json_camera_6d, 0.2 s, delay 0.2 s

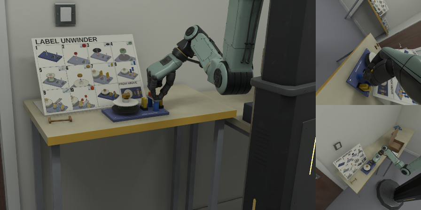R -1 -35 1566, -17 83 54, -89 10 -45, 0, tips 23 46 147, 22 65 148, 9 54 76, -14 51 67. Base. Camera 1372, 4 -95 -31
{"arm": {"position": [-0.001, -0.035, 1.566], "rotation": [0.425, 0.555, -0.715, -0.888, 0.103, -0.448], "gripper": 0.000, "thumb": [0.023, 0.046, 0.147], "index": [0.022, 0.065, 0.148], "middle": [0.009, 0.054, 0.076], "ring": [-0.014, 0.051, 0.067]}, "base": [0.000, 0.000, 0.000]}

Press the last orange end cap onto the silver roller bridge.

{"arm": {"position": [-0.001, -0.035, 1.566], "rotation": [0.425, 0.555, -0.715, -0.888, 0.105, -0.447], "gripper": 0.000, "thumb": [0.024, 0.076, 0.133], "index": [0.028, 0.037, 0.134], "middle": [0.008, 0.054, 0.076], "ring": [-0.014, 0.051, 0.067]}, "base": [0.000, 0.000, 0.000]}
